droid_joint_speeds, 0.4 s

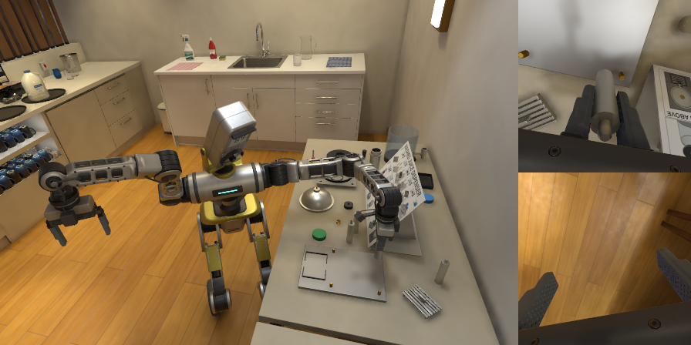R joints 142 -13 97 79 41 104 105, 345 -429 340, 0 0 -100, -10 100 0, 110. L joints 114 76 -102 84 -85 101 -107, 417 484 118, 0 0 -100, -90 43 0, 23. Torso joints 241. Base. Camera 1079 -10 941, -83 12 -55, 19 98 -8

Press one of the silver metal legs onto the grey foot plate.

[0.00, 0.00, 0.00, 0.00, 0.00, 0.00, 0.00, 0.00, 0.00, 0.03, 0.01, -0.02, -0.02, 0.01, -0.05, 1.00, 0.000, 0.000, 0.000, 0.000]
